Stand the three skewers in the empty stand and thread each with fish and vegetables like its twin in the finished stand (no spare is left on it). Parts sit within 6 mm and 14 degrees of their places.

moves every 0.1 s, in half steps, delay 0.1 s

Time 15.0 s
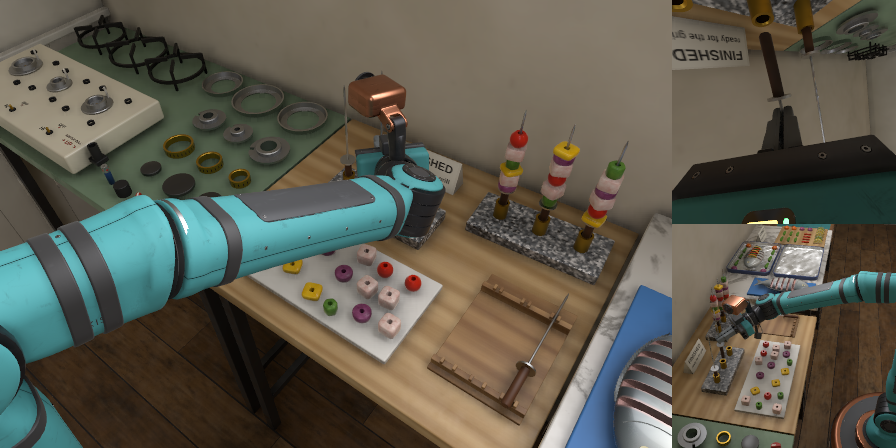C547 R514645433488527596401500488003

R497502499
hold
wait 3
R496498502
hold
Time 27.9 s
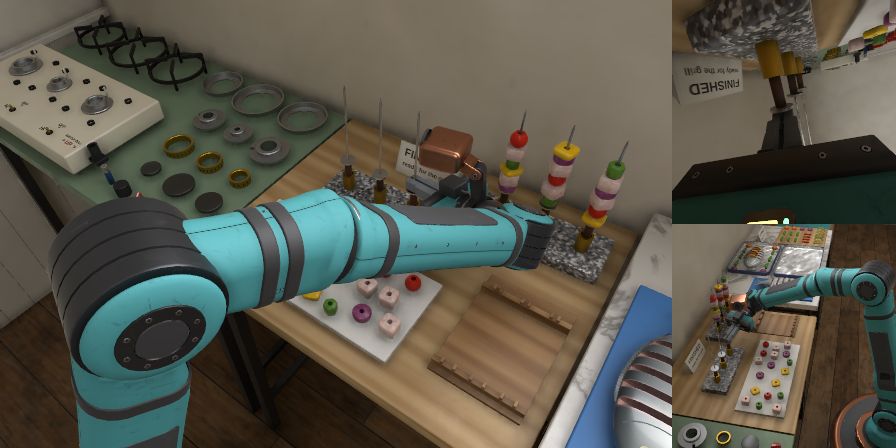C547 R527659422441521578420500439003

R497498499500498500523
R499498498
R512490483
R521480462496500497500
R515476445484498486500
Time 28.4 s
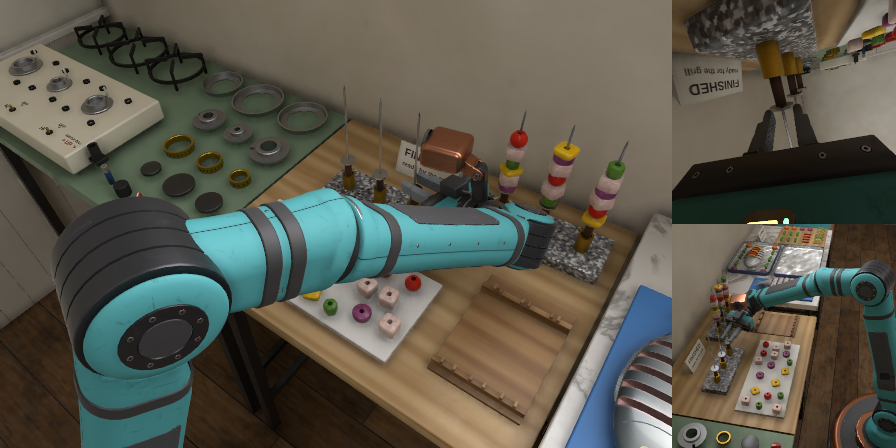C547 R527659421440521577421500439026

R496480439467494474500
R463494453451492460500
R440506470443490453514
R426514481438490448500
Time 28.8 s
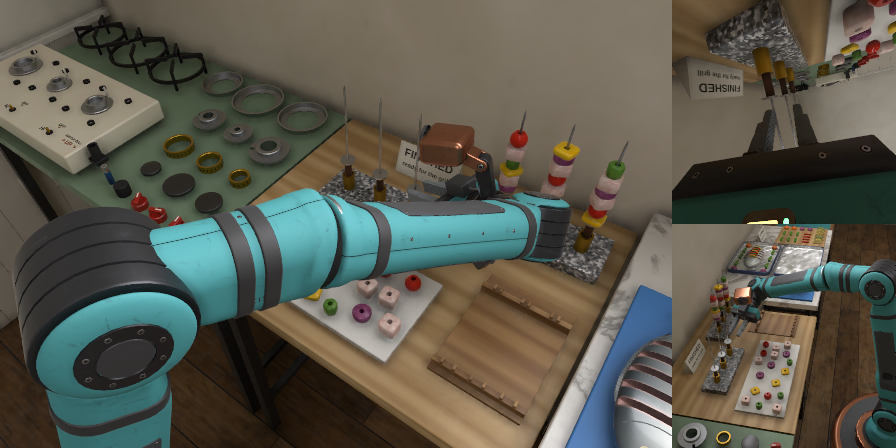C547 R528656412442541571423500437026

R425516484438490448500
R425516484439490445500
R425516484441490445500
R425514484443490444500
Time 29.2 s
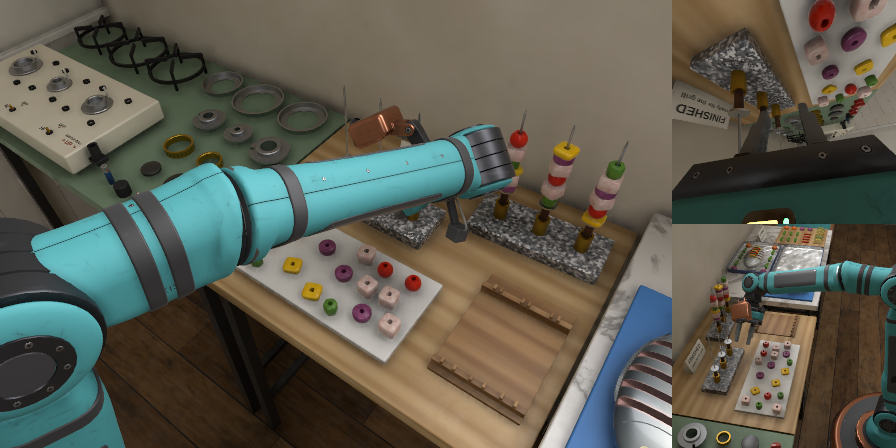C547 R515660409458580544427499432040

R427512483445490443500
R427512483445488443500
R428514482445488440500
R428518482446490442500
